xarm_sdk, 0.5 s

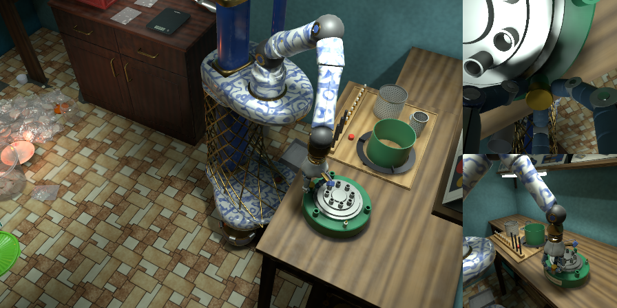R 477 -157 95, 0 1 -100, -67 -75 -1, 28, tips 0 -23 146, 18 12 146, -18 12 146. Base. Camera 1014 -939 1340, -51 40 -76, 62 78 0
arm.set_servo_cartesian([477.3, -157.3, 95.3, -179.6, 0.0, -41.7])
arm.set_gripper_position(166)
arm.move_thumb(0.0, -22.9, 145.9)
arm.move_index(17.8, 11.7, 145.9)
arm.move_middle(-17.9, 11.8, 146.3)
base.move(0.0, 0.0, 0.0)

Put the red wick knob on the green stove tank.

arm.set_servo_cartesian([469.2, -108.2, 131.8, -180.9, -0.9, -29.7])
arm.set_gripper_position(172)
arm.move_thumb(0.0, -22.1, 145.9)
arm.move_index(19.1, 11.5, 145.9)
arm.move_middle(-19.4, 11.7, 146.3)
